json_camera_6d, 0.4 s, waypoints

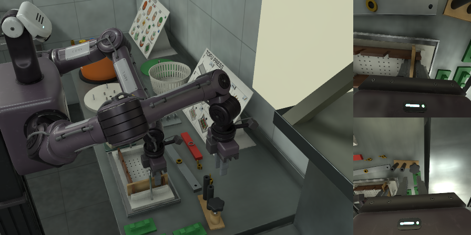R 131 149 1125, 2 81 58, 35 54 -76, 24. L -70 215 1325, 2 82 58, 34 54 -77, 20. Base. Camera 1008, -2 -81 -58
{"right": {"position": [0.131, 0.149, 1.125], "rotation": [0.938, -0.214, 0.273, 0.346, 0.544, -0.764], "gripper": 0.024}, "left": {"position": [-0.070, 0.215, 1.325], "rotation": [0.938, -0.215, 0.270, 0.345, 0.537, -0.770], "gripper": 0.020}, "base": [0.000, 0.000, 0.000]}

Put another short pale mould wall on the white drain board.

{"right": {"position": [0.131, 0.149, 1.125], "rotation": [0.938, -0.214, 0.273, 0.346, 0.543, -0.765], "gripper": 0.024}, "left": {"position": [-0.072, 0.175, 1.306], "rotation": [0.929, -0.226, 0.292, 0.369, 0.530, -0.764], "gripper": 0.024}, "base": [0.000, 0.000, 0.000]}
